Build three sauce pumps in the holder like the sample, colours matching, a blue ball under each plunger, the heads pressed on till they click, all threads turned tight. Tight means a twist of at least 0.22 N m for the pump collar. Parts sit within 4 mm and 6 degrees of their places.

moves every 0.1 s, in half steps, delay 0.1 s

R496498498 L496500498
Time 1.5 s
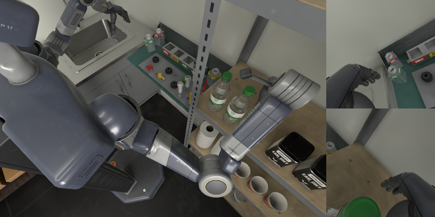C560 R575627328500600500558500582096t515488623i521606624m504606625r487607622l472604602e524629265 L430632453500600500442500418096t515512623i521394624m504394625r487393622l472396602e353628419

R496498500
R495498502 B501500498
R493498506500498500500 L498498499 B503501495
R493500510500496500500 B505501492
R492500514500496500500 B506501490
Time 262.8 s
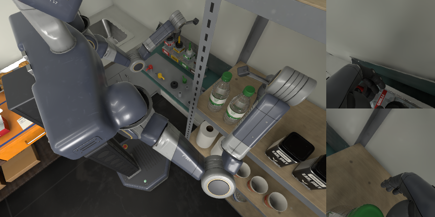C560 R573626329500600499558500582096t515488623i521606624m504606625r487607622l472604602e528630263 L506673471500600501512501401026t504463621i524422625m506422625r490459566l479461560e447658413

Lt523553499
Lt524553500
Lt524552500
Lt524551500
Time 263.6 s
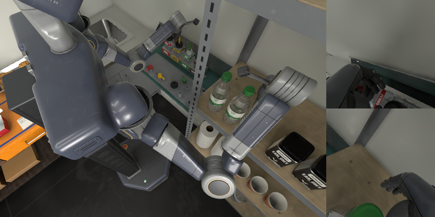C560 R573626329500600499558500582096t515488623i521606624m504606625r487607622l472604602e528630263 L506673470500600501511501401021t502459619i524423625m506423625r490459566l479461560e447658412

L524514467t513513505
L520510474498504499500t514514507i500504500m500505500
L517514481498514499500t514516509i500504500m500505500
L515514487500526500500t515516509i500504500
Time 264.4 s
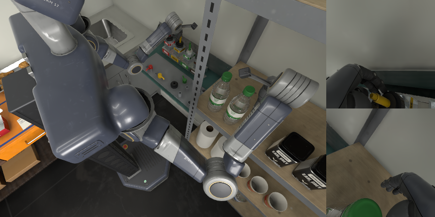C560 R574626328500600500558500581096t515488623i521606624m504606625r487607622l472604602e528630263 L508673467500600501479501402001t501451617i524433625m506436625r490459566l479461560e442662412

L508518488496540500500i499500500m500505500
L508518488496540498500t514508506
L506520487498538499500t514506506m501500500
L506520487497538501500t514504505m500499500
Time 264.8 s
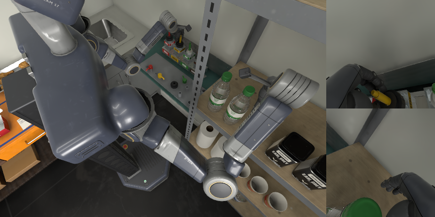C560 R574626328500600500558500581096t515488623i521606624m504606625r487607622l472604602e528630263 L508672468500600502452502412004t502453620i523431626m506439626r490459566l479461560e438664412

L506522487496540500500t514507504m500501499
L505522489496540500500t514495499i500510498m499508497r500500499l500500499e477506507
L506522487496530500500t515482492i499516496m499514494r500500497l501500497
Lt515474487i499521494m499516493
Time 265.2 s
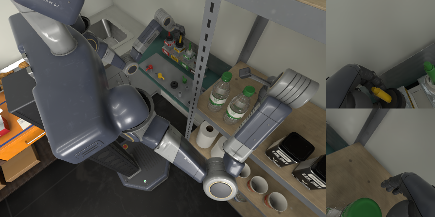C560 R574626328500600500558500581096t515488623i521606624m504606625r487607622l472604602e528630263 L508672468500600502432501427002t504453620i523430626m506442624r490459564l479461559e435664415

L506520483496506500500r500500497
Lr500500497l501500497
Lt513482491
L499512482m500516492r500500497
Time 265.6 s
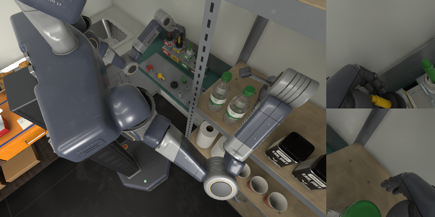C560 R575627328500600500558501581096t515488623i521606624m504606625r487607622l472604602e528630263 L509673468501600501431502428000t505445617i523439624m505440625r490460561l480461555e434664414

L498496495500500500500r500500497l500500498
Lm500517491l500500498
Lr499499498
Lt510485492r499499498l500499499
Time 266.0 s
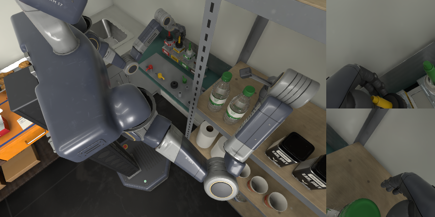C560 R575627328500600500558500581096t515488623i521606624m504606625r487607622l472604602e528630263 L510673469501600502431502428000t508445617i523441623m505440626r490460558l479461553e435664415

Ll500499499
L496498498500500500500r500499499
Lt510485492l500499499
Lt510485491m501517492r500499499
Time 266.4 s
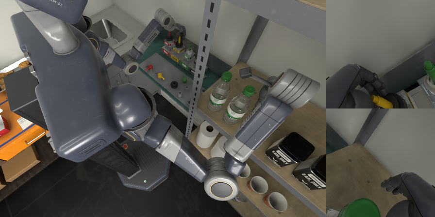C560 R575627328500600500558500581096t515488623i521606624m504606625r487607622l472604602e528630263 L510673469501600502431502428000t509445618i523442623m504440626r490458557l479460552e435664415

Lr500499499l500499499
L496498498t510486491i498509497m500516492r500499499l500499499
hold
Lt508487491
